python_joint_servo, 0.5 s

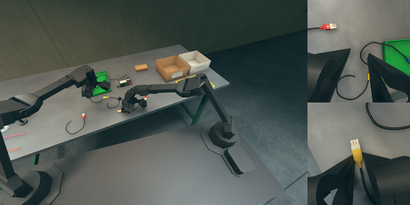R joints 54 40 71 19 42 143, 383 49 12, 9 49 -87, 98 -18 0, 13. L joints 39 29 69 -21 87 -60, 477 227 110, 16 33 -93, 97 -21 9, 30. Camera -132 -20 653, 63 -17 -76, -26 -96 0
right.servo_j([0.941, 0.704, 1.247, 0.331, 0.742, 2.500])
right.gripper.move(0.013)
left.servo_j([0.679, 0.510, 1.204, -0.366, 1.526, -1.056])
left.gripper.move(0.030)

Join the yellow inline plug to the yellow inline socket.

right.servo_j([0.841, 0.664, 1.043, 0.596, 1.126, 2.410])
right.gripper.move(0.003)
left.servo_j([0.724, 0.775, 0.808, -0.363, 1.666, -1.057])
